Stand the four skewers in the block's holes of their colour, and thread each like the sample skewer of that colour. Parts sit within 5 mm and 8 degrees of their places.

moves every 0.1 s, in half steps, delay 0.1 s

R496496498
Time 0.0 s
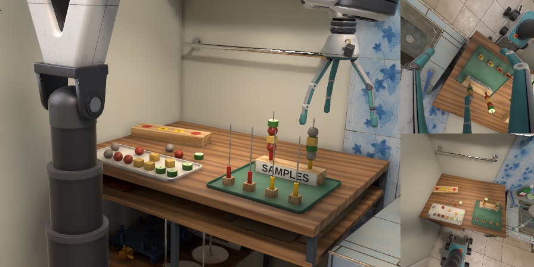C515 R582565539500600500417500556175t500404700i583548700m417548700e562490449

hold
R500498496 B500500501
R501498492500502500500 B500501503
R503498488 B499502505
R504496486 B499502506
R503496482500504500500 B499502507
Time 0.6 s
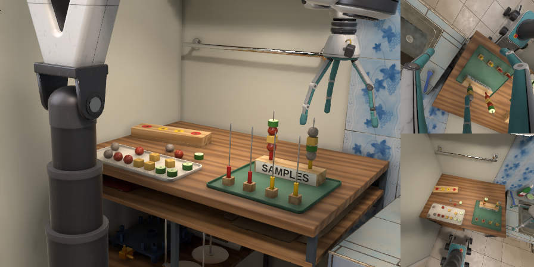C515 R582565539500600500417500556175t500404700i583548700m417548700e562490449

R508496475 B499503509
R510498470500506500500 B499503510
R511496468501506498500 B499503511
R513496464501506498500 B499504513
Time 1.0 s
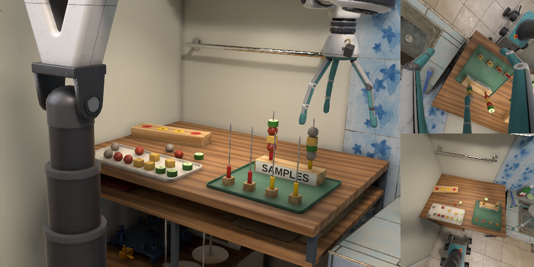C515 R582565539500600500417500555175t500404700i583548700m417548700e561486450

R516498461500506500500 B498505514
R517498459500508500500 B498505515
R517496455500508500500 B498505516
R521496450500508500500 B498505518
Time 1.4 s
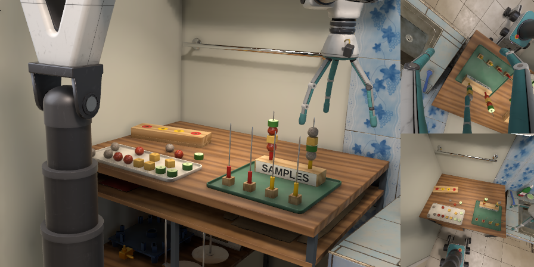C515 R582565539500600500417500555175t500404700i583548700m417548700e560480451

R522498446500508500500 B498505519
R523498445500510500500 B498506520
R524498443500510500500 B497507520
R523496440500510500500 B497507521
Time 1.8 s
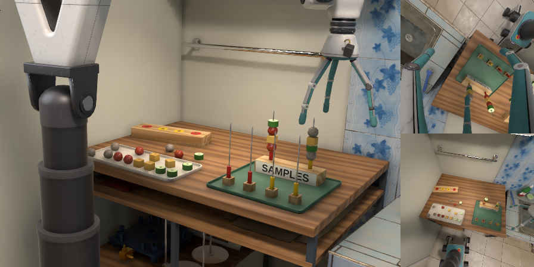C515 R582565540500600500417500555175t500404700i583548700m417548700e558475452

R522496438500510500500 B497507522
R527496435501512498500 B498507523
R528498434500512500500 B497507524
R529496432498512499500 B497507524
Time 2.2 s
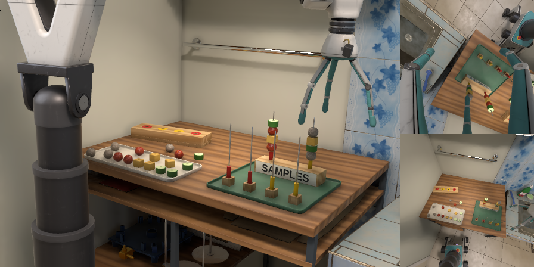C515 R581565540500600500417500555175t500404700i583548700m417548700e555464455

R529496430498512499500 B497507524
R530496428500512500500 B497508525
R532496429500512500500 B497508525
R530498428500512500500 B497508526
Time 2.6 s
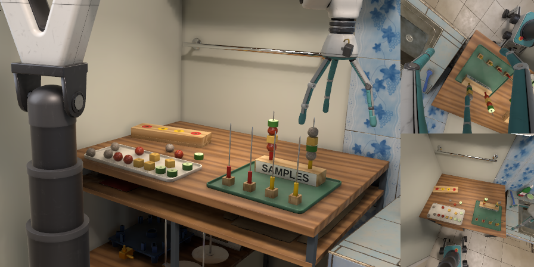C515 R582565540500600500417500555175t500404700i583548700m417548700e551456460

R528496427501512498500 B497508526
R531498426500512500500 B497508526
R531496426500512500500 B497508525
R531496426500514500500 B497508525
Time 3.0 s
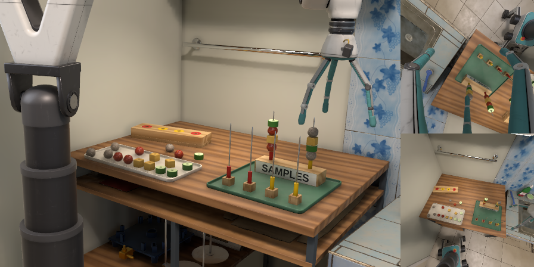C515 R582565540500600500416500555175t500404700i583548700m417548700e547450465

R530496428500514500500 B497508525
R530496428500514500500 B497507526
R530498428500512500500 B497507525
R530498428498512499500 B497508524
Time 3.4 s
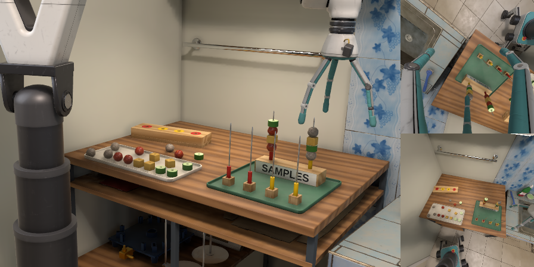C515 R582564540500600500417499555175t500404700i583548700m417548700e543444469

R529498432498510499500 B497508524
R528496434501512498500 B497507524
R527496435501510498500 B497507523
R526498437500512500500 B498507521
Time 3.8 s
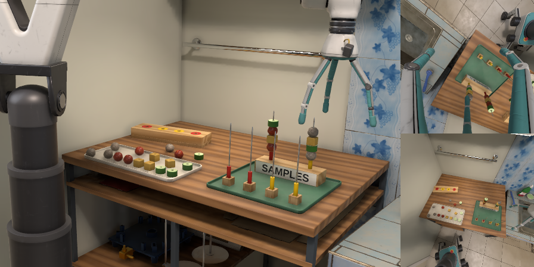C515 R582564540500600500417500555175t500404700i583548700m417548700e539441474

R525498441500510500500 B498506521
R524496443500510500500 B498506520
R525498445500508500500 B497506519
R522498446498508499500 B498506518
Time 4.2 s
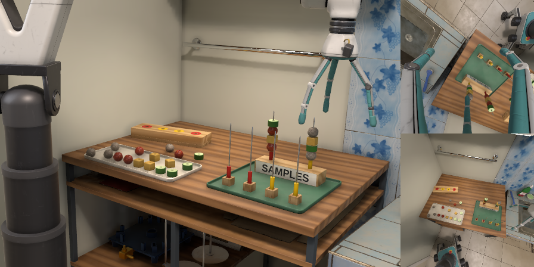C515 R582565540500600500417500555175t500404700i583548700m417548700e536439477

R519498449498508499500 B498505517
R519496456498508499500 B498505516
R518496458500508500500 B498504515
R514498460500508500500 B498504514
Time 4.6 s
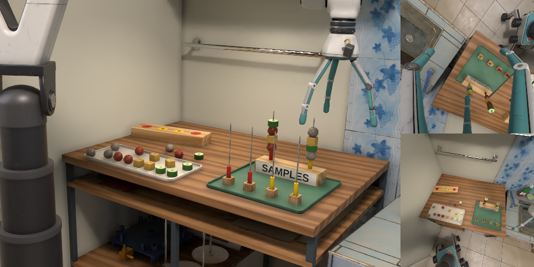C515 R582565539500600500417500555175t500404700i583548700m417548700e533437481

R513498464 B499504512
R513498469500506500500 B499504511
R511496474 B499503509
R507498477500504500500 B499502508
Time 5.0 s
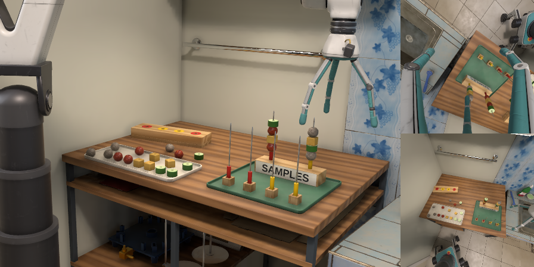C515 R582565539500600500417500555175t500404700i583548700m417548700e531437482

R507498479500504500500 B499502507
R506498485 B499502505
R505498489 B499501504
R501496492
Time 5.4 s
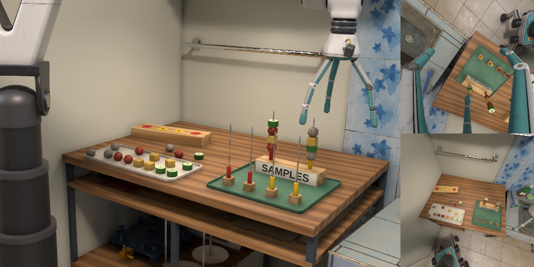C515 R582565539499600500417500556175t500404700i583548700m417548700e531437483

hold
hold
hold
hold
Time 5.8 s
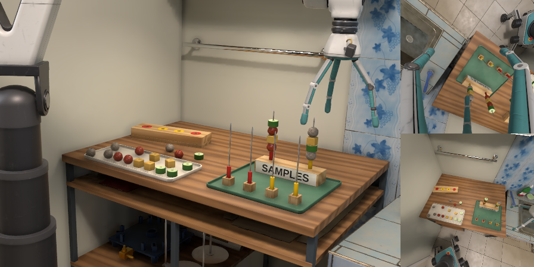C515 R582564538500600500417500555175t500404700i583548700m417548700e531437483

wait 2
Re504516502
R497496501e501522498
Re497526497
R498494499e495528496
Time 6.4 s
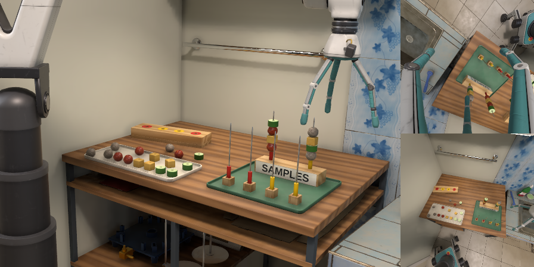C515 R583565538500600500417500555175t500404700i583548700m417548700e530438482

Re495532496
Re494536493
Re494538493
Re494540493
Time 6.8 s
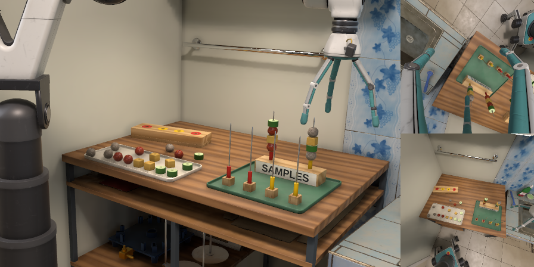C515 R583564538500600500417500555175t500404700i583548700m417548700e528442480

Re493540495
Re493542495
Re493542497
Re493542497
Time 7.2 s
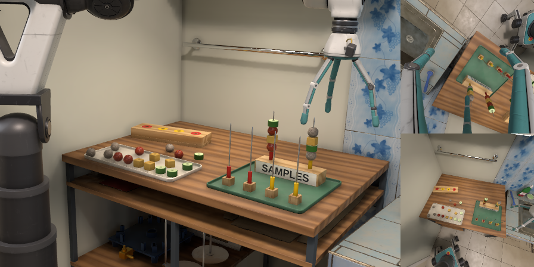C515 R583564538500600500417500555175t500404700i583548700m417548700e525448478

Re492542499
Re492544499
Re493544501
Re492544503
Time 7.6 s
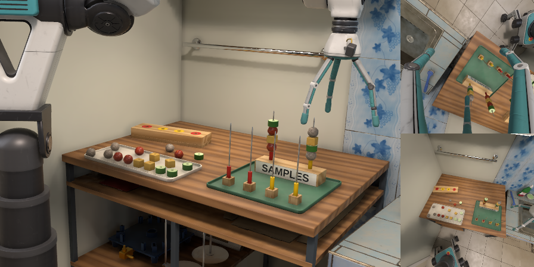C515 R583564538500600500417500555175t500404700i583548700m417548700e522454477

Re492544503
R496498500e491544505
Re493542506
Re495536507
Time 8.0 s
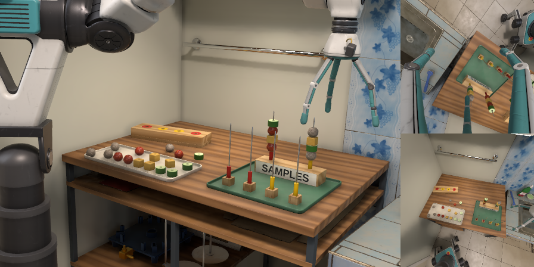C515 R582564538500600500417500555175t500404700i583548700m417548700e519460477

R497498501e499530508
R498500499e502524510
Re505520509
hold
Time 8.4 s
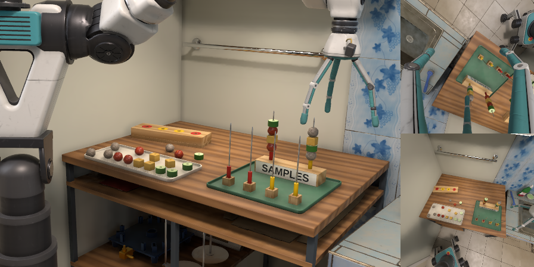C515 R582564538500600500417500555175t500404700i583548700m417548700e518462477

hold
hold
R483500504500504500500t500501500i499500500m501500500
R470500509500510500500t500507500i494497500m506497500
R456500512500522500500t500512500i490494500m510494500
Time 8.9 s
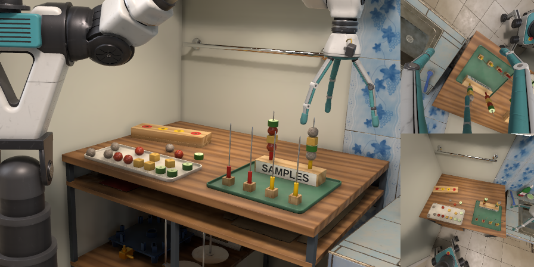C515 R581565539499600500417500556175t500405700i582548700m418548700e517463477

R453500515500534500500t500511500i490494500m510494500
R453502513500540500500t500511500i491494500m509494500
R458504513500544500500t500511500i491495500m509494500
R459506511500544500500t500511500i491495500m509495500
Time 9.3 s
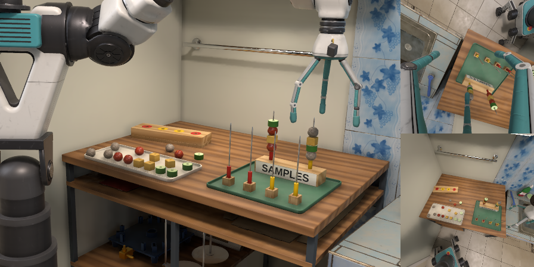C515 R574565541500600500430500571147t500420700i569540700m431540700e514458478

R460508512500544500500t500511500i490495500m510495500e490476524
R458510513500542500500t500511500i490494500m510495500e493478523
R458512513500538500500t500511500i491494500m510495500e499490513
R463512511500528500500t500511500i490494500m510494500e505506498
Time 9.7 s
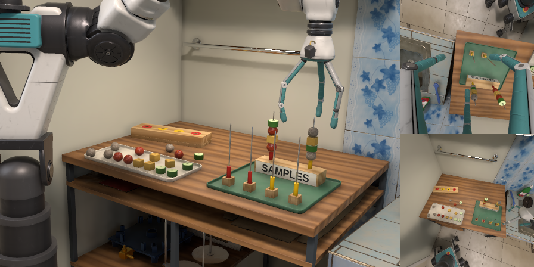C515 R567567543500600500450500587118t500435700i557533700m443533700e511453481

R472510506500518500500t500511500i490494500m510494500e509516493
R483506504t500511500i490495500m510494500e510516496
R490504504500504500500t500512500i490494500m510494500
R495500502t500512500i490494500m510494500
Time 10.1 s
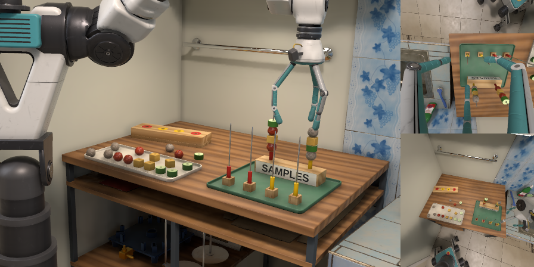C515 R563569545500600500460500592089t500450700i544526700m456526700e511454479

R496500500t500512500i490494500m510494500
Rt500512500i489494500m510494500
Rt500512500i489494500m511494500
Rt500513500i489494500m511494500
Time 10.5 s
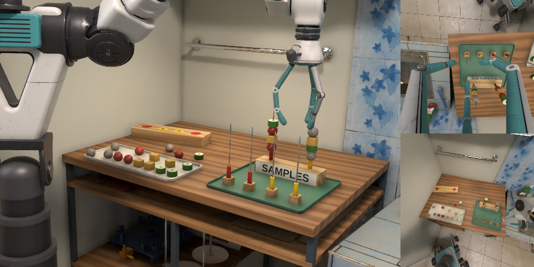C515 R563569545500600500460500592058t500466700i531518700m469518700e511454479

Rt500506500i490494500m510494500
Rt500505500i495497500m505497500
Rt500503499i498499499m502499499
Rt500509498i493496498m507496498
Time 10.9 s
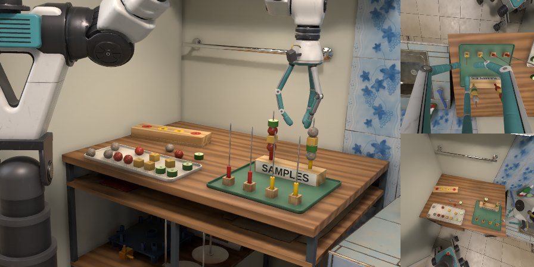C515 R563569545500600500460500592035t500476700i521512700m479512700e511454479

R496496498t500501500i498499500m501499500
R494494500
hold
Ri501501500
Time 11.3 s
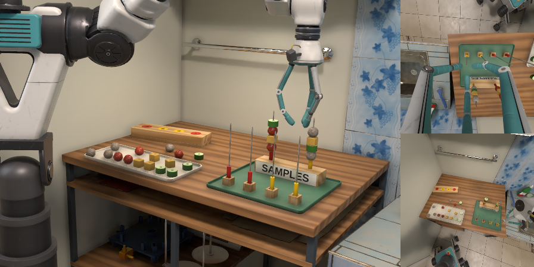C515 R563569545500600500460500592030t500478699i518511699m481511699e511454479

R498498499
hold
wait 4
R499520497
R502546496
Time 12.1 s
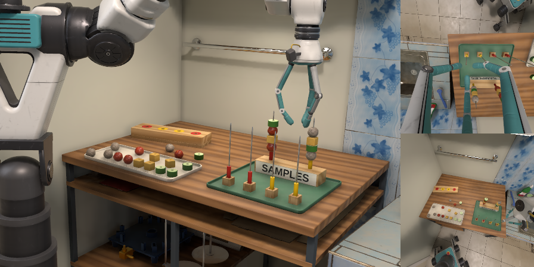C515 R563569545500600500460500592032t500478700i519511699m481511700e511454479

R502584496
R501608498
R498624499
R498620499
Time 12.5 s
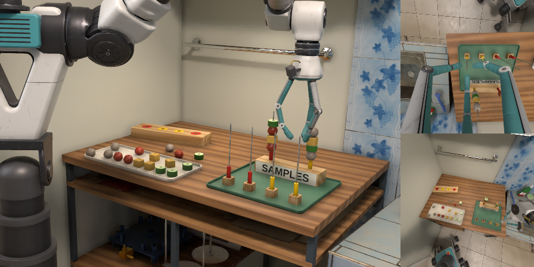C515 R563584544499600500460500592032t500478700i519511699m480511700e518459484

R498594499
R498562499
R496532498
hold
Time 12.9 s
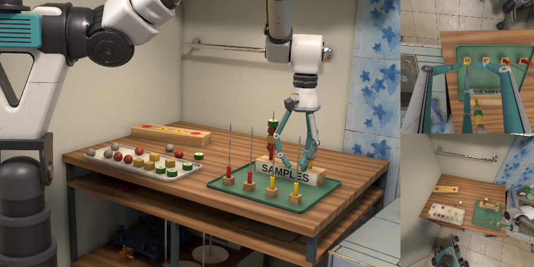C515 R563599544500600500460500592032t500478700i519511699m480511700e523464489

R496504498
hold
hold
hold
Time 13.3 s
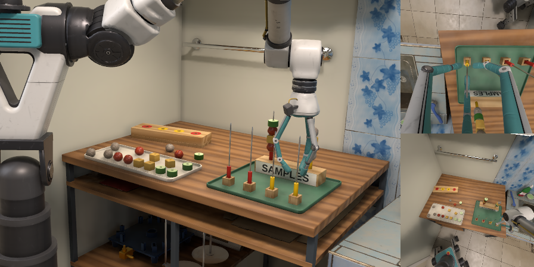C515 R563601544500600500460500592032t500478700i519511699m480511700e523464489

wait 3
R498510499
R498524499
R496542498
R498550499e526526530
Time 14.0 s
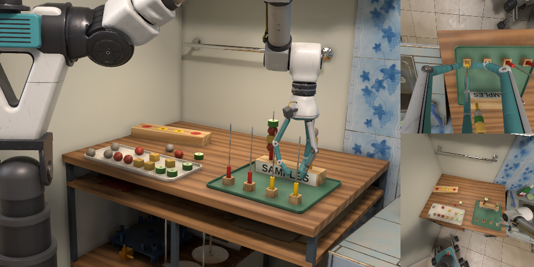C515 R563604544500600500460500592032t500478700i519511699m480511700e525465491

R496546498
R498534499
R498520499
hold
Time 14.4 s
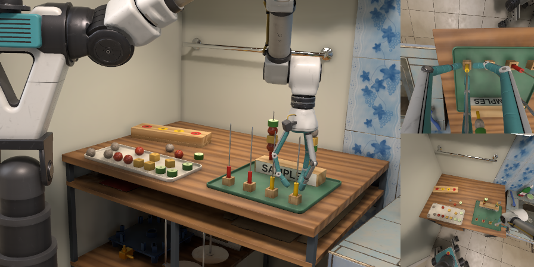C515 R563611544500600500460500592032t500478700i519511699m480511700e527468494

hold
Rt500503500i498499500m503499500
Rt500509500i493496500m507496500
Rt500504500i498498500m502499500
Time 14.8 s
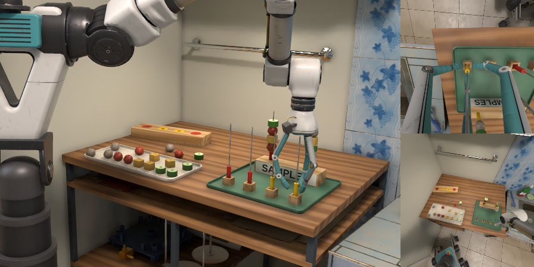C515 R563612544500600500460500592025t500482700i517510699m483510700e528468495

Rt500505498i493496498m507496498
Rt500502500i499499500m502499500
Rt500504500i497498500m504498500
Ri498499501m502499501
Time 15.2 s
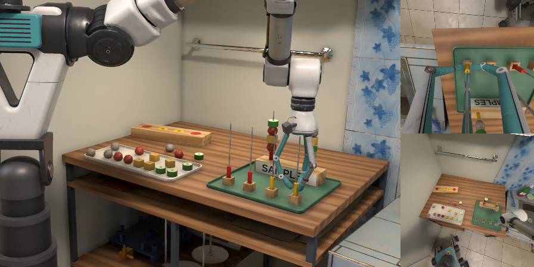C515 R563612544500600500460500592016t500486699i513507699m488507699e528468495

Rt500503500i497498500m503498500
hold
Rt500506498i493496497m507496497
Rt500508497i490495496m510494496
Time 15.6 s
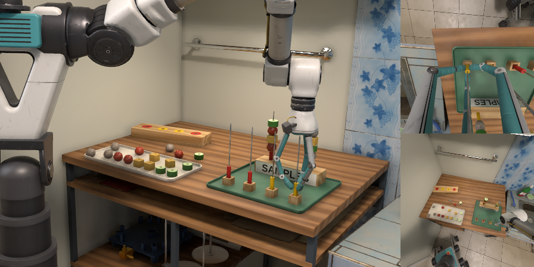C515 R563612544500600500460500592009t500489699i510506699m490506699e528468495

hold
Ri491495497
hold
hold
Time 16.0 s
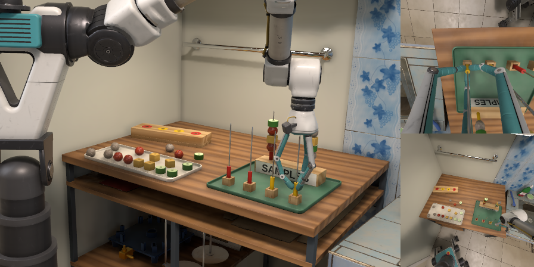C515 R563612544500600500460500592008t500491698i509505699m491505699e528468495

Re506514490
Re510528472
Re510542454
Re512552446
